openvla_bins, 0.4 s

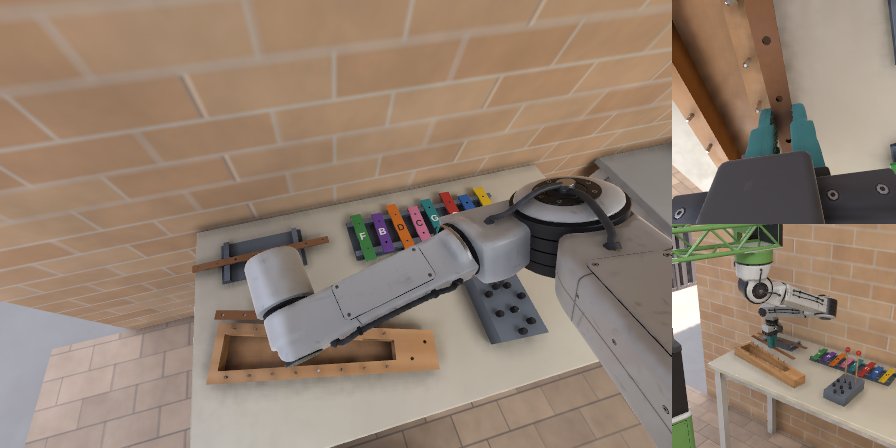R -76 187 530, 0 50 87, 0 -87 50, 17. Base. Camera 1421, 0 -51 -86

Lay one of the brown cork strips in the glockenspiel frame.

139 142 120 127 131 133 0 128 128 128
